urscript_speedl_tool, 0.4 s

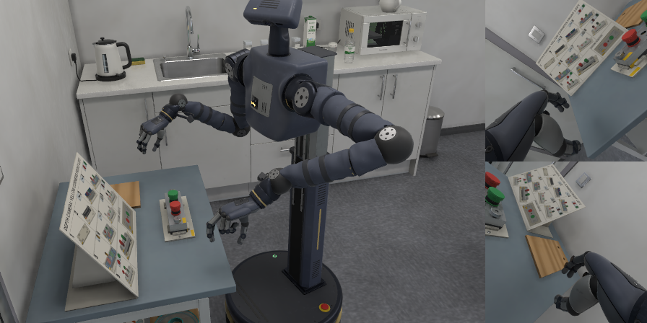R -387 775 1550, -35 93 -9, -58 -29 -76, 42, tips 15 18 124, 24 75 125, 6 75 125, -10 40 66, -22 39 59. L -62 775 983, -25 94 -25, 95 29 13, 66, tips 15 -6 125, 24 -87 125, 7 -87 125, -10 -40 66, -21 -39 59. Base. Camera 897, -1 48 88, 100 2 0

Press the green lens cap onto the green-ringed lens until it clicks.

speedl(in_tool([-0.008, -0.004, 0.000, 0.00, 0.00, 0.02]), a=5) # right
rq_move(143) # right
set_thumb([0.000, 0.000, 0.000]) # right
set_index([0.000, 0.000, 0.000]) # right
set_middle([0.000, 0.000, 0.000]) # right
set_ring([0.000, 0.000, 0.000]) # right
set_little([0.000, 0.000, 0.000]) # right
speedl(in_tool([0.000, 0.000, 0.000, 0.00, 0.00, 0.00]), a=5) # left
rq_move(80) # left
set_thumb([0.000, 0.000, 0.000]) # left
set_index([0.000, 0.000, 0.000]) # left
set_middle([0.000, 0.000, 0.000]) # left
set_ring([0.000, 0.000, 0.000]) # left
set_little([0.000, 0.000, 0.000]) # left
set_base([0.000, 0.000, 0.000])
